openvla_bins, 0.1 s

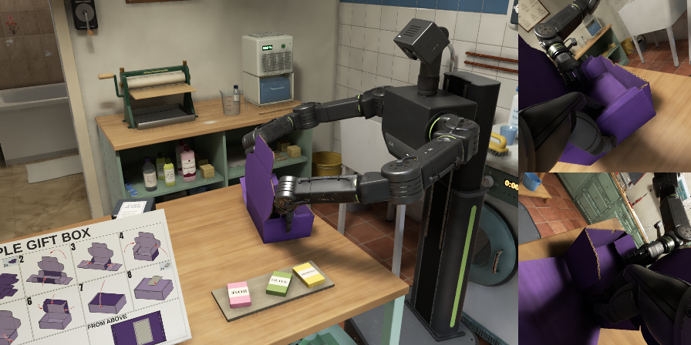R 7 87 1586, -20 94 29, 48 35 -80, 0, tips 13 29 104, 17 42 105, 3 42 105, -10 40 102, -22 39 91. L 83 168 1392, 8 90 44, 25 41 -88, 52, tips 13 -24 104, 18 -88 104, 3 -89 104, -10 -87 102, -23 -81 89. Base. Camera 765, -3 -91 -41

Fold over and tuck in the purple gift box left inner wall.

128 128 128 128 128 128 3 128 127 128 128 130 128 128 129 128 128 128 128 128 128 128 128 128 128 128 128 128 117 128 128 128 128 128 128 128 128 128 128 128 128 128 128 128 128 128 128
